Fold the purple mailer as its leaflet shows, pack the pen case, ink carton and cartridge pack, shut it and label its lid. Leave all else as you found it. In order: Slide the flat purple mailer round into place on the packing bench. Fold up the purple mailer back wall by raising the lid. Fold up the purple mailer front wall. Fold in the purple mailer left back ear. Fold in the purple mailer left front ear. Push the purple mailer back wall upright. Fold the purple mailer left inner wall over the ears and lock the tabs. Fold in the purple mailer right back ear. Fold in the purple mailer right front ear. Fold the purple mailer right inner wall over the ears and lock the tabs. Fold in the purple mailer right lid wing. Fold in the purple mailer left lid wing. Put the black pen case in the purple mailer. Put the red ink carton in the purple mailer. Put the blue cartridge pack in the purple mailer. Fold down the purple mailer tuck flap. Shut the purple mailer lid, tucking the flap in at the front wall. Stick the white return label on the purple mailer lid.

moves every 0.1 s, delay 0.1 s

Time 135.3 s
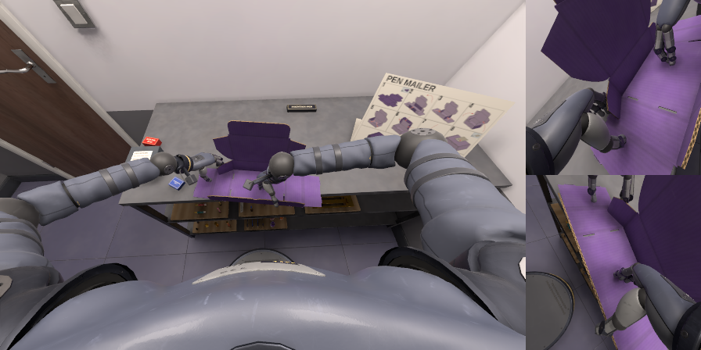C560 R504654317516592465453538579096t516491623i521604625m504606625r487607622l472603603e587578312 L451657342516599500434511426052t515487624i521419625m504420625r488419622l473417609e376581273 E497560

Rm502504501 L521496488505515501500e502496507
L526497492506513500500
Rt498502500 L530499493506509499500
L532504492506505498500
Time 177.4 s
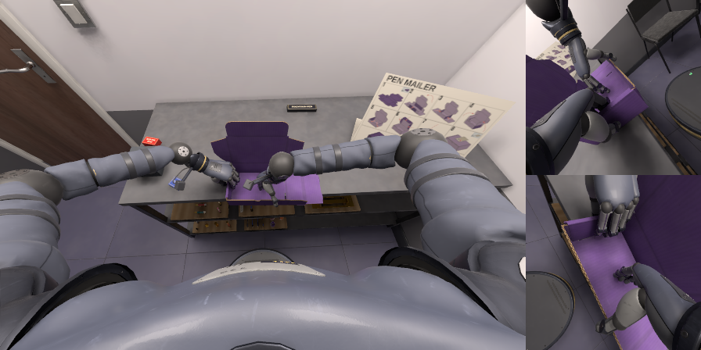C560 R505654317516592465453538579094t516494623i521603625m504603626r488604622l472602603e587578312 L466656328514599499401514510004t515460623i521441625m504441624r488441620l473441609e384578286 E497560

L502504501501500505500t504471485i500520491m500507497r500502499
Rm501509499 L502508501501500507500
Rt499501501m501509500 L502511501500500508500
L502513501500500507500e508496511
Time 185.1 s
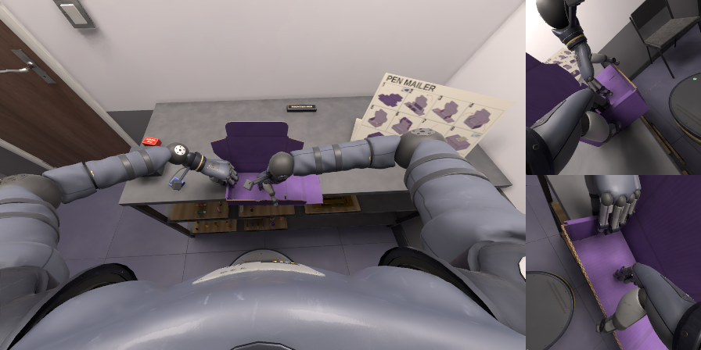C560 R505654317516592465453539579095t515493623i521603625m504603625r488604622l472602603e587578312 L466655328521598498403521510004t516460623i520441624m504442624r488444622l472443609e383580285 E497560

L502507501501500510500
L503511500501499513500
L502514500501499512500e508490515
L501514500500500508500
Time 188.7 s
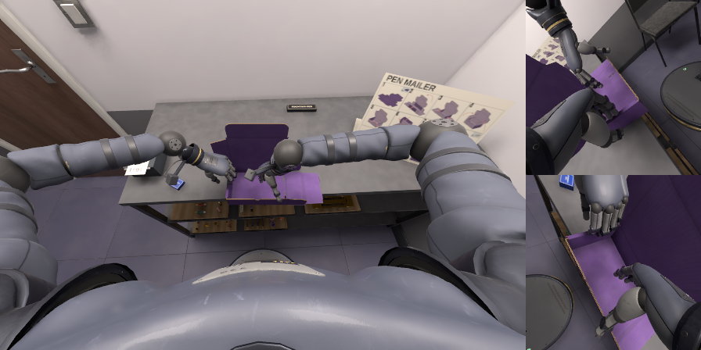C560 R507638317513594469452534581096t515488623i521606624m504608626r487606622l472604602e591572313 L463643327502600501400502507026t515474625i521433626m504433624r488432621l473431610e379566287 E497560

R539489506511500509500i500495501m500495500r500495500e553490466
R549499509511500510500t500506501i500497500m500495500r500495500l501493504e558492453
R552503510511500510500i500501499m500496500r500495500l500497502e557491444 Li501497500m499493504
R549507513510501509500t500509500i500496499m500489500r500495500l500492504e547491445 Lm499492504
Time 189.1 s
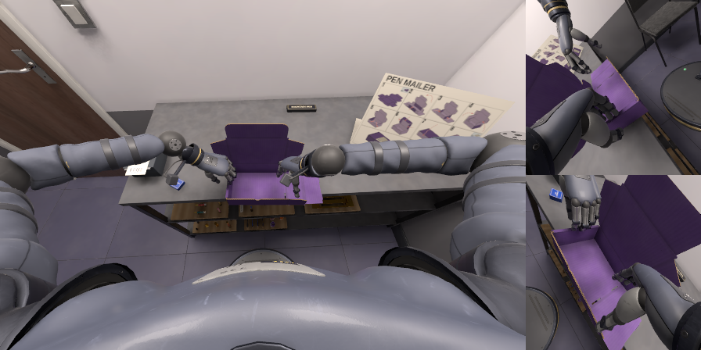C560 R523634320499599485449512585088t515495625i521596627m504600625r488600622l473599605e612567299 L462643327502600501400502507025t515474625i521433626m504434625r488432621l473431610e379566287 E497560

R544513516508503508500t500503499i500497498m500495500r500495500l500496502e533492453
R540520520505505507500t500510500i500496498m500490500r500489500l500493503 Li500499500m499491505
R536526524503506506500t500505500i500493499m500495500r500489500l500495501 Li500502499m499490505
R532528528501506505500t500511500i500489500m500488500r500488500l500492501 Li500503499
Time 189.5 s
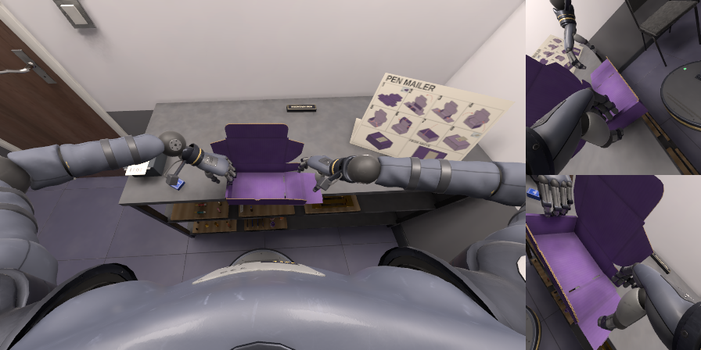C560 R542640328487599497453497588072t515504625i521591625m504590626r488590622l472591609e627563278 L462643327502600502400502507026t515474625i521430626m504435624r488432621l473431610e379566287 E497560

R527527532501506504500t500504500i500498500m500499500r500497500l500497500 Lm499489506
R520524537501505503500t501516499i500494500m500496499r500498500l500497500
R510518545t500503500i500496500m500496500r500498500l500497500 Lm500488506
R499513545t500504500i500496500m500497500
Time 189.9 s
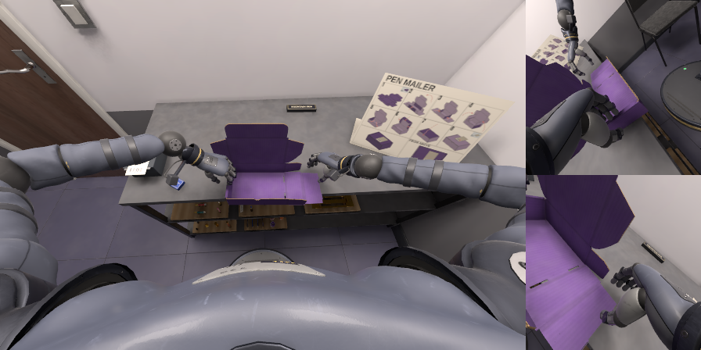C560 R552651342481598499460493591053t516516624i521583626m504584625r488583622l473585609e627566277 L462643327502600502400502507025t515474625i521432625m504435625r488432621l473431610e379566287 E497560

R490511536t499496500m500498500l500499500e481505529 Lm500487505
R480510520m500499500e483509522
R469509504t500498500 Lm499486505
R468509490
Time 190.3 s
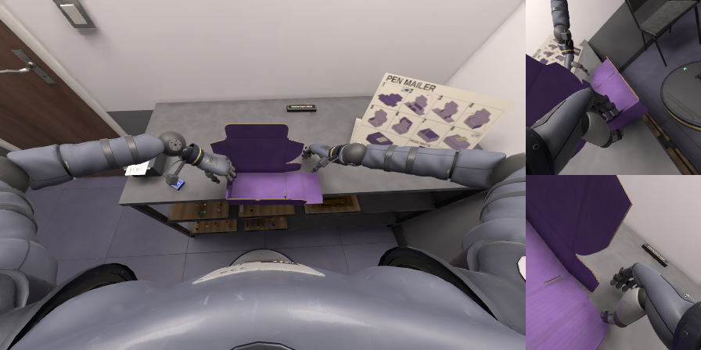C560 R547655354481598499460493591052t515513624i521580626m504581625r488581622l473583609e620568288 L462643327502600502400502507026t515474625i521433625m505434625r488432621l473431610e379566287 E497560

R477506479 Lm498487506
R490504474501498500500 Lm498487506
R502502474502493499500
R505501476503489498500 Lm498486506
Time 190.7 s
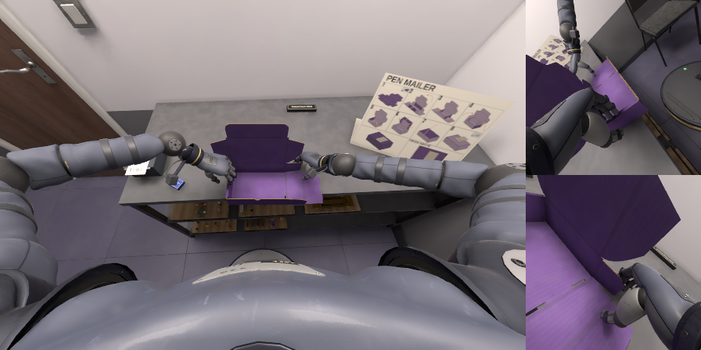C560 R539657345482598500458492590053t515513624i521581626m504580625r488581622l473583609e619575287 L462643327502600502400502507026t515474625i521433625m504433625r488432621l473431610e379566287 E497560

R499501478503486498500 Lm499486506
R491501481504484498500
R485499485504484499500i501497500 Lm499485506
R480498490505485499500
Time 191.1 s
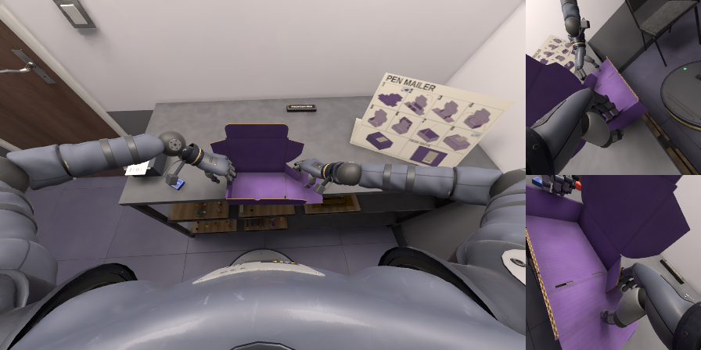C560 R538657335485599503439488579053t515513624i520582626m504580625r488581622l473583609e622573283 L462643327502600502400502507026t515474625i521433625m504434625r488432621l473431610e379566287 E497560

R474498494506487499500
R469500495506490500500e489510511 Lm499484506
R467502496506493501500
R467503499506496501500i500501500
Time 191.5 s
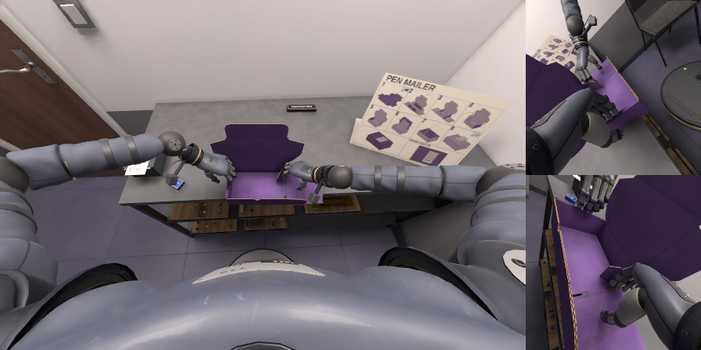C560 R526656332484598509427482566051t515513624i521579626m504580625r488581622l473583609e619575287 L462643327502600502400502507026t515474625i521433625m504434625r488432621l473431610e379566287 E497560

R468504504505498501500
R476504507503499501500
R488503505501499500500 Lm498484506
hold
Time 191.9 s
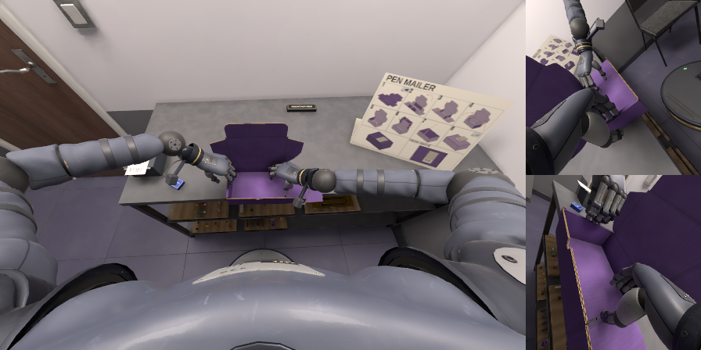C560 R515657333482597515425477562052t515513624i521580626m504580625r488580622l473582609e612584290 L462643327502600502400502506026t515474625i521432625m504433625r488432621l473431610e379566287 E497560

Rl500502500 Lm498483506
R508501501499501500500 Li499501500
R520499500497501500500l499502500 Lm499483506
R527497500495502499500
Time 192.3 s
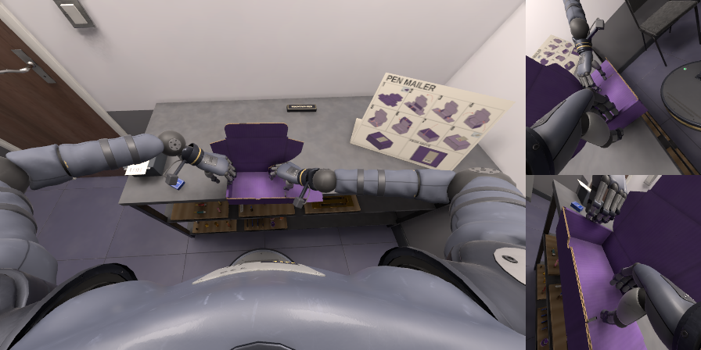C560 R517657333483598514425478563052t515513624i521580626m504580625r488581622l473583609e613583290 L462643327503600502400502507026t515474625i521432625m504433625r488432621l473431610e379566287 E497560

R528497501495503499500 Li500501500
R526499503495503499500l500499500
R523501505495504500500
R522502506494506500500 Lm499483506
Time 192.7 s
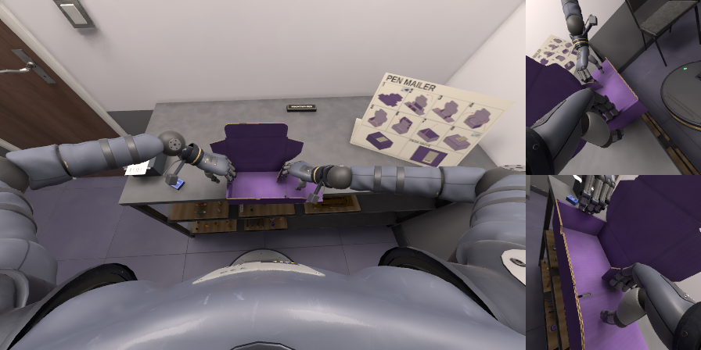C560 R530656333485599507428484568052t515513624i521580626m504580625r488581622l472583609e620574286 L462643327502600502400502506026t515474625i521432626m504433625r488432621l473431610e379566287 E497560

R521503506494509500500e506490496
R515503505496509500500
R507502504
R501501502 Lm499482506
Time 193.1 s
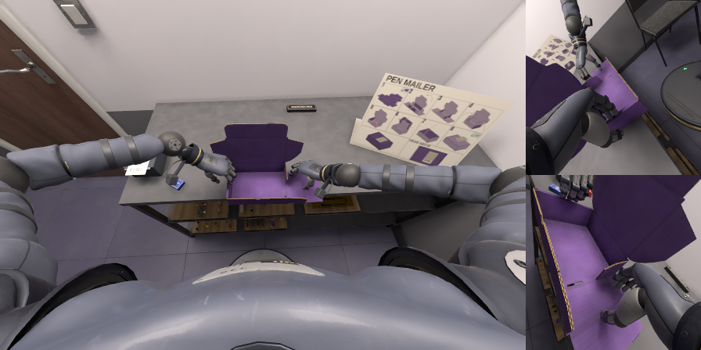C560 R536657334485599503436488576052t515513624i521580626m504580625r488581622l472583609e622572284 L462643327502600502400502506026t515474625i521432626m504433625r488432621l473431610e379566287 E497560

hold
Li501501500
R505498495501504500500t500499500i500502500m500502500r500502500l500502500
R517493482504510501500
R524493470507514501500t500497500i500504500m500503500r500503500l500503500 Li500502500m498482506
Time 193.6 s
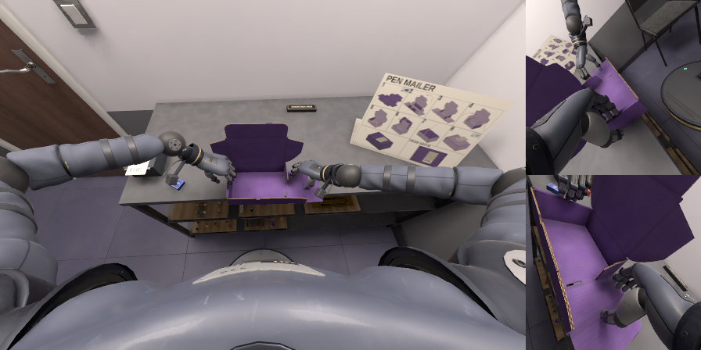C560 R537657333485599504438487577052t515513624i521580626m504581625r488581622l472583609e623573282 L462643327503600502400502506026t515474625i521432626m504433625r488432621l473431610e379566287 E497560

R524497463509515501500t500497500
R520502458509514501500t500495500i500504500m500504500r500504500l500503500 Li499502499
R517506454510512500500e509500465
R510510453510512500500t500496500i500504500m500504500r500504500l500503499e503506475
